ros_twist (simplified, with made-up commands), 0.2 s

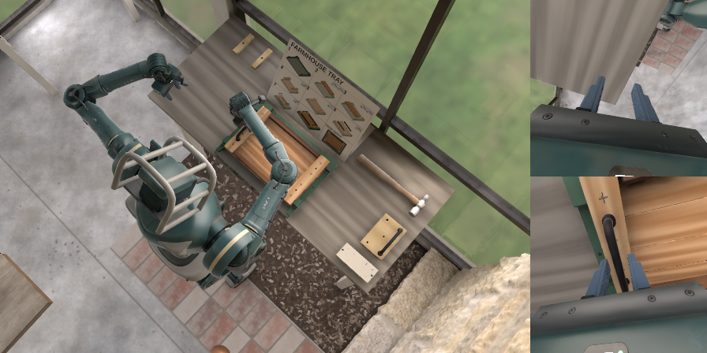R 439 125 81, 0 -2 -100, 2 -100 2, 30. L 331 401 173, 1 0 -100, -99 -17 -1, 44. Base. Camera 58 -470 1744, 16 23 -96, 68 -73 -6

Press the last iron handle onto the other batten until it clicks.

right_twist: {linear: {x: 0.000, y: 0.000, z: 0.000}, angular: {x: 0.00, y: 0.00, z: 0.00}}
right_gripper: {position: 0.030}
left_twist: {linear: {x: 0.000, y: 0.000, z: 0.000}, angular: {x: 0.00, y: 0.00, z: 0.00}}
left_gripper: {position: 0.044}
cmd_vel: {linear: {x: 0.000, y: 0.000}, angular: {z: 0.00}}
